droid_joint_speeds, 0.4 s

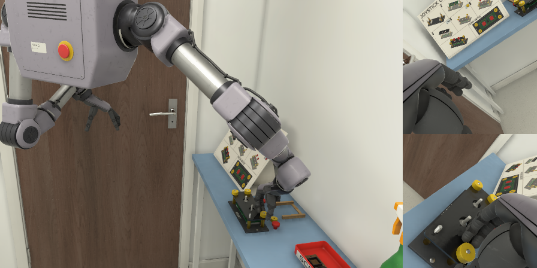R joints -29 57 89 98 -40 -72, 281 -508 863, 0 -1 -100, 72 70 -1, 30, tips 15 24 124, 22 69 125, 5 70 125, -11 40 66, -27 37 59. L joints -17 -2 139 25 -94 -39, 320 189 1018, 0 0 -100, -70 72 0, 96, tips 15 12 123, 26 -105 124, 5 -106 125, -16 -106 122, -40 -102 103. Torso joints 615. Base. Camera -721 -684 1484, 87 37 -34, 41 -91 6

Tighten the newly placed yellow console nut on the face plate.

[0.74, -0.30, -0.53, -0.36, -1.47, -1.28, 0.68, 0.000, 0.000, 0.000, 0.000, 0.000, 0.000, 0.000, 0.000, 0.000, 0.000, 0.000, 0.000, 0.000, 0.000, 0.000, -0.01, -0.02, 0.00, -0.01, 0.00, -0.01, 0.00, 0.000, 0.000, 0.000, 0.000, 0.000, 0.000, 0.000, 0.000, 0.000, 0.000, 0.000, 0.000, 0.000, 0.000, 0.000, 0.000, 0.000, 0.000, 0.000]
